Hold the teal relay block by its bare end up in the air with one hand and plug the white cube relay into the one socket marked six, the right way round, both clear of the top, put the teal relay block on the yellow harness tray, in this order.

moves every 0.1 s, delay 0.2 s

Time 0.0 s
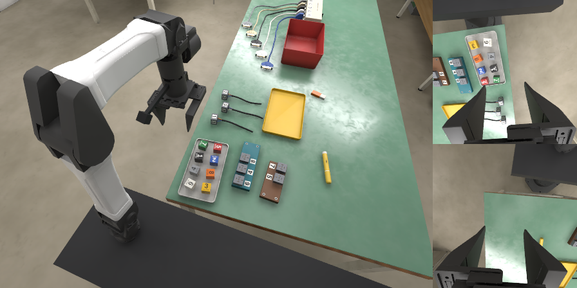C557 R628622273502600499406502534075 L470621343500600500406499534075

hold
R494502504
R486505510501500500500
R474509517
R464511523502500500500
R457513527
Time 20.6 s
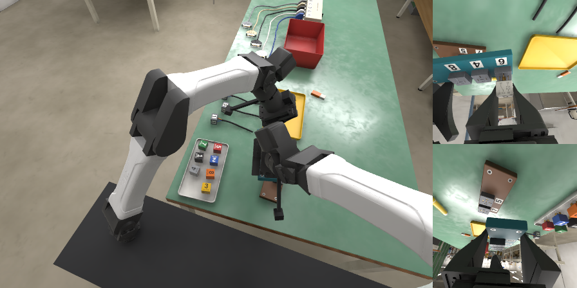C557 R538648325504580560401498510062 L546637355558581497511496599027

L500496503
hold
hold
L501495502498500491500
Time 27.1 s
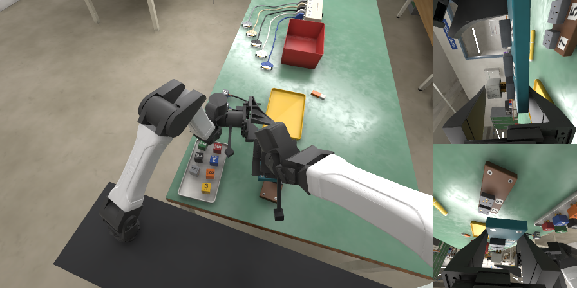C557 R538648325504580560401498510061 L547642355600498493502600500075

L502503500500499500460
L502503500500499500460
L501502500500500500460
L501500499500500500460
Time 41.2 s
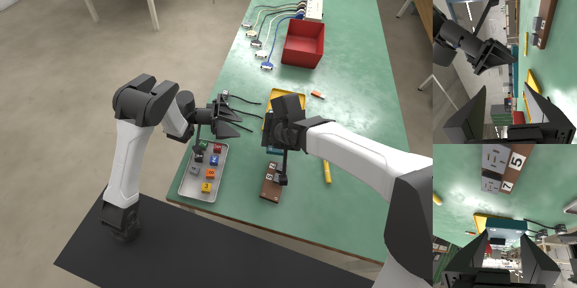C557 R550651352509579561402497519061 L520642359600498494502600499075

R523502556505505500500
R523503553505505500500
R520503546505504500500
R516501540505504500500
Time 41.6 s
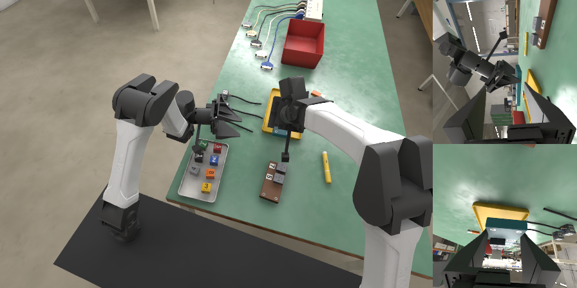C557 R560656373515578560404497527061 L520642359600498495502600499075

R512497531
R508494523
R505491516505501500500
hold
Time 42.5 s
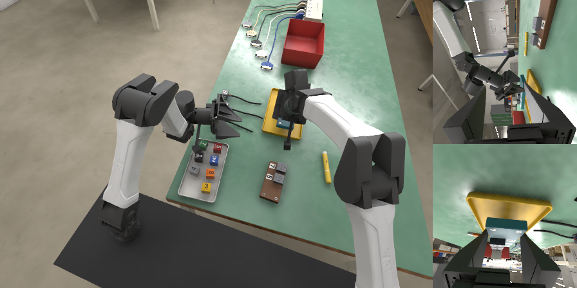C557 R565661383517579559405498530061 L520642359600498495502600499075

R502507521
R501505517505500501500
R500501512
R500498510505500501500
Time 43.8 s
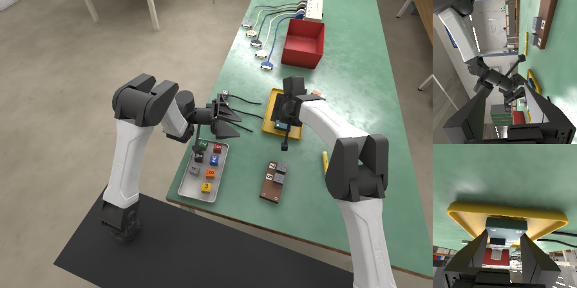C557 R566670388515579560405496530062 L520642359600498495502600499075

hold
R501499499
R501491496
R501480491
R503467487
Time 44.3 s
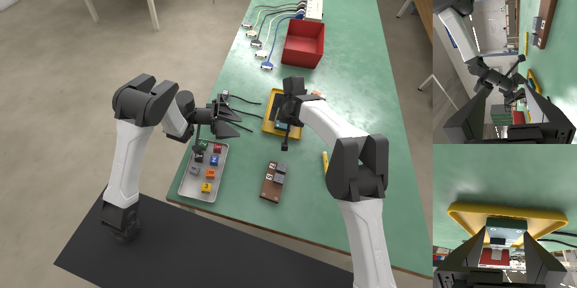C557 R566670388515579560405496530074 L520642359600498495502600499075

R504457481
R504456474
R504462470
R502471473
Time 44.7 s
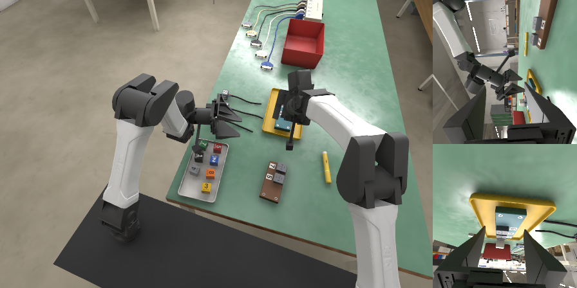C557 R567659381515579559405496530074 L520642359600498495502600499075

R504480480
R501488486
R500493491
hold
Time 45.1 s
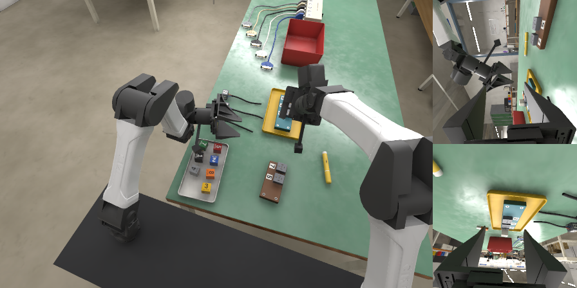C557 R568648372515579560405496530074 L520642359600498495502600499075

R499496497
hold
hold
R499502505
R497508513
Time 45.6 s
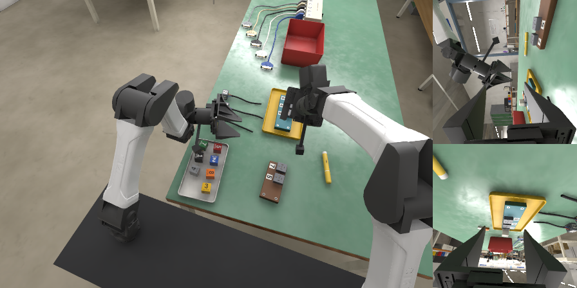C557 R568648371515579560405496530074 L520642359600498495502600499075

R497515521
R496522524
R496528524498500501500
R496529523
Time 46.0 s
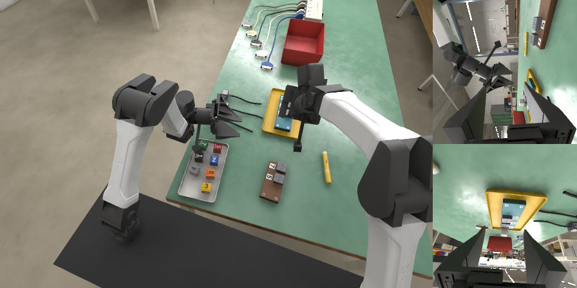C557 R567650375515578560405495530074 L520642359600498495502600499075

R494528521
R498526518
R499526512
R497525505
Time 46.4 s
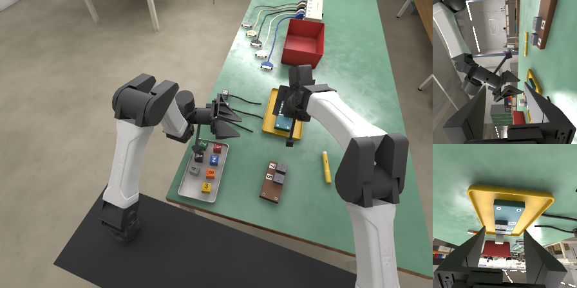C557 R565659385515579560405495530074 L520642359600498495502600499075

R500521501
R501515500
R498510499
hold
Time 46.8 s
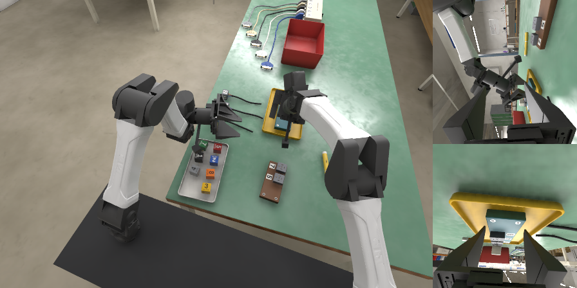C557 R566668388515579559405495530074 L520642359600498495502600499075

hold
hold
R501509499
R502512499499500500460
R501510499499500500460
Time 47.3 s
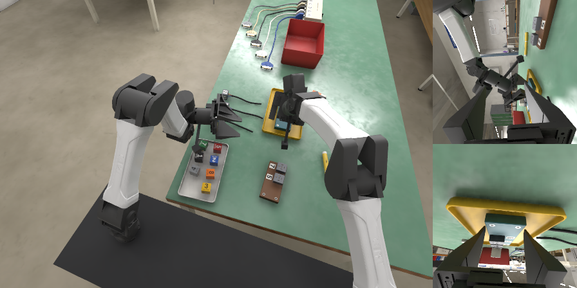C557 R566669389515579559405495530074 L520642359600498495502600499075

R500506499499500500460
R500506499499500500490
R502505499500500501490
R501499500500500501490
R500492501501500500500
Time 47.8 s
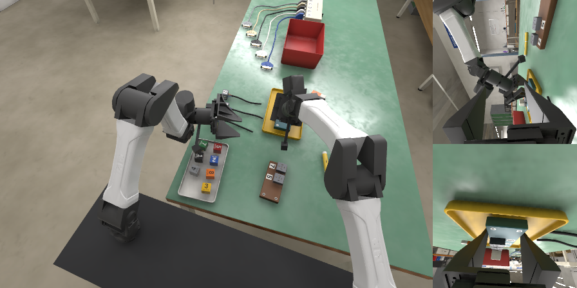C557 R566670388515579559405496530062 L520642359600498495502600499075

R499478504502500500500
R500463506504500500500
R497449500
R492442491507499501500
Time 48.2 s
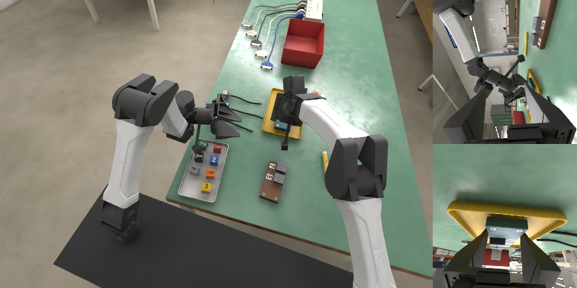C557 R565669388515580558405496530062 L520642359600498495502600499075

R484442479508497501500
R478450469508495500500
R475462464507495500500
R476472462506495500500
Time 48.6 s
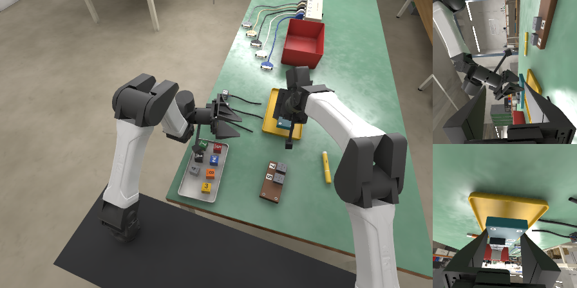C557 R563657380513581558404496528062 L520642359600498495502600499075

R478481462506496500500
R480485463505497500500
R482485465505497500500
R483483468506497501500 L500497500
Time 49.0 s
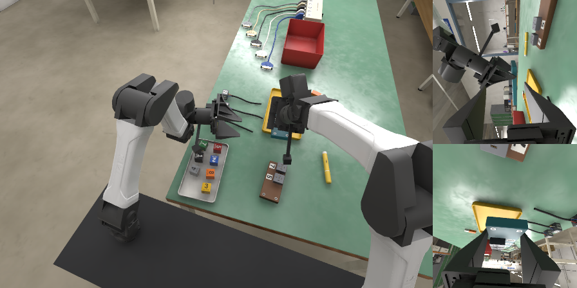C557 R553649362508580560402495520062 L520642359600498495502600499075

R481483468507496501500 L507497501501501500500
R479483468507496501500 L514497503501501501500
R480484473507497501500 L520496504502501501500
R483484479507498501500 L521497503502500502500
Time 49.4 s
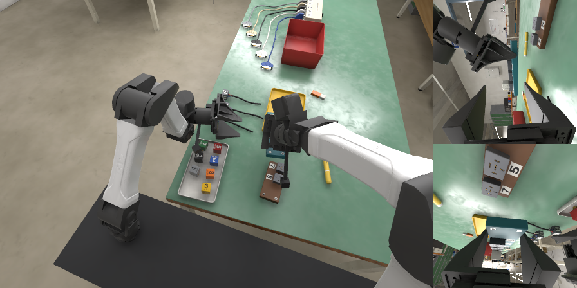C557 R546649344505580559401496514062 L521642359600498494502600499075

R488486488 L517497502
R493487496506500501500 L512497501
R496488503 L507497501501500500500
R498487507
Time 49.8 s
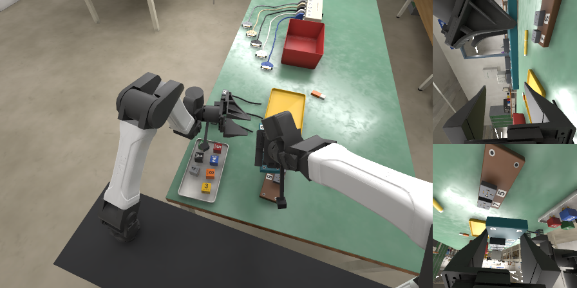C557 R540648331502580560401496509062 L528642360600501494499600500075

R498487509 L502498501
hold
L503499501
L508504502499500500500
L513510503498499499500
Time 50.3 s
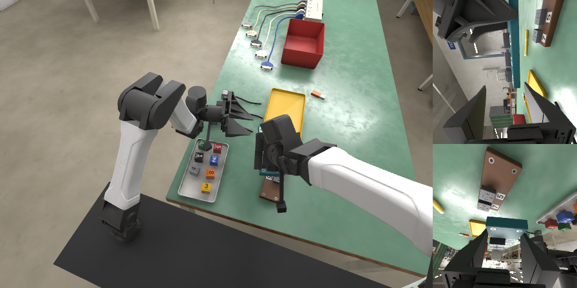C557 R540648330502580560400496509062 L530641360600501493499600501075

L517511502498499500500
L519507499
L523502499
L525500499
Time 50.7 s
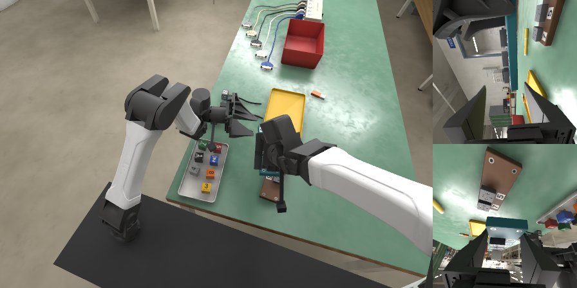C557 R540648330502580560400496509062 L534644361600500494500600499075

L524501499
L521502499
L518503499
L514502499499500500460
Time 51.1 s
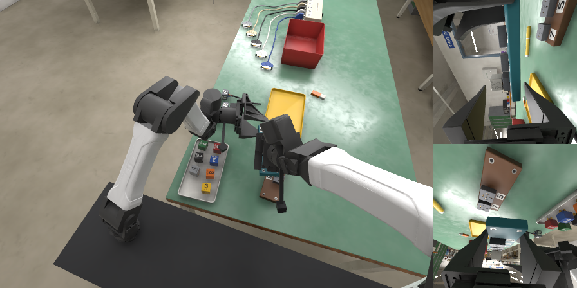C557 R540648330502580560400496509062 L543643360600500494500600499075

L509502499499500500460
L504502500499500501460
L502503500500500501460
L503503500499499501460
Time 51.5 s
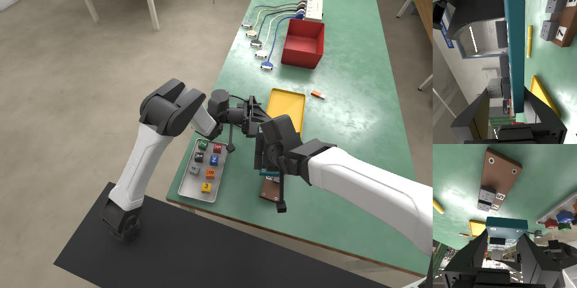C557 R540648329502580560400496509062 L548643360600500494500600499055

L503503501499499501460
hold
hold
hold
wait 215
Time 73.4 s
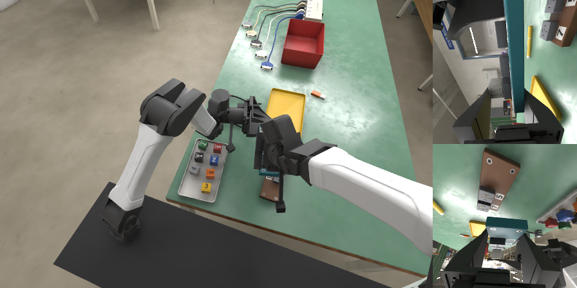C557 R539648329502580560401495510062 L548643360600500493500600500054

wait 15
L502503501499499501521
hold
hold
hold
hold
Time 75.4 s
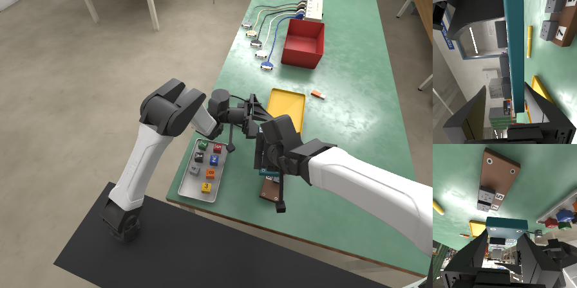C557 R539648329502580560401495510062 L548643360600500493500600500075

L495503501
L486503501
L475503500
L465499503
R502488516 L459495505
R507489524507501500500 L459492505
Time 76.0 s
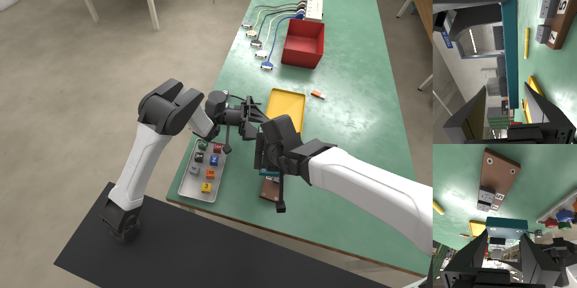C557 R539648329502580560401495510062 L543645359600501493499600498075

R511492536507503501500 L465491504501500499500
R516495547506505501500 L472492503
R520496555506506501500 L480493502
R523497559506506501500 L487494502
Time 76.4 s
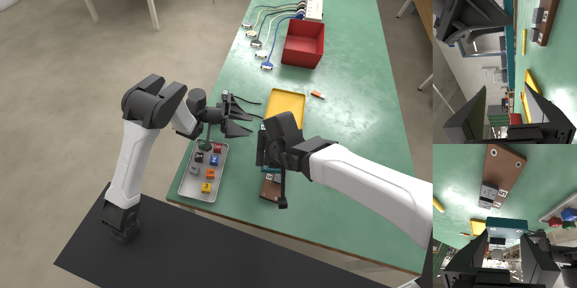C557 R542649334503580560401496511062 L528644362600501494499600498075

R525497559506506502500 L493495501
R525498558506505501500
R525499557506505501500
R525500556505506501500
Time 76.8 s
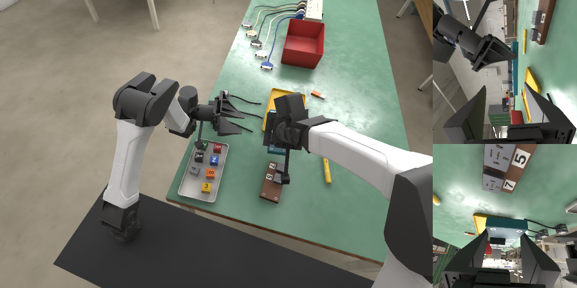C557 R551652353507579561402495518062 L522642362600501494499600498075

R525501553505506501500
R524501550505505500500
R521501543505504500500
R516499536505503500500
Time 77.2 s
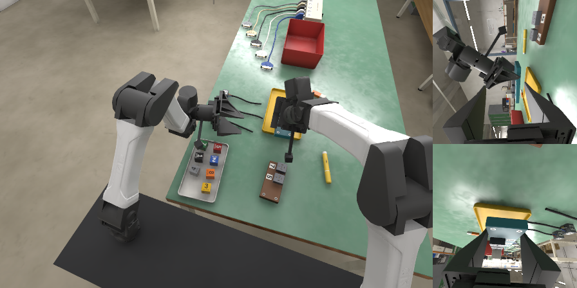C557 R561656371511579561403494525062 L522642362600501494499600498075

R511497527505503500500
R508494521
R504491516
hold
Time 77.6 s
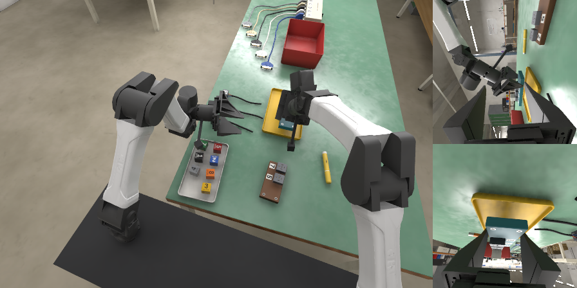C557 R567660382514579560405494530062 L522642362600501494499600498075

R501487512
hold
hold
R499493516
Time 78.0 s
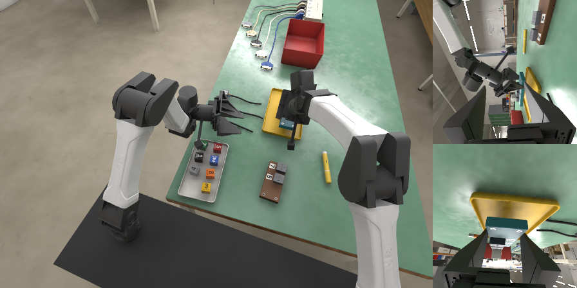C557 R568662384514579560405494530062 L522642362600501494499600498075

R496501522
R497506523
R498508518505500500500
R499506512504500500500
